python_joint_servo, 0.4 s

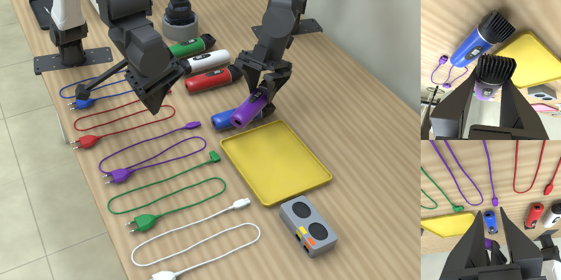R joints 18 21 83 74 66 -83, 405 -156 104, -9 39 -92, -98 -21 0, 27. L joints 30 14 100 40 80 -19, 403 89 80, 29 -36 -89, 78 63 0, 39. Camera 1124 -249 750, -66 21 -72, 27 96 2
right.servo_j([0.322, 0.365, 1.445, 1.285, 1.160, -1.454])
right.gripper.move(0.027)
left.servo_j([0.517, 0.245, 1.737, 0.704, 1.403, -0.337])
left.gripper.move(0.039)

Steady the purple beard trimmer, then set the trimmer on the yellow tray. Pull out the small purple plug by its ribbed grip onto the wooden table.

left.servo_j([0.476, 0.413, 1.526, 0.717, 1.509, -0.143])
left.gripper.move(0.029)
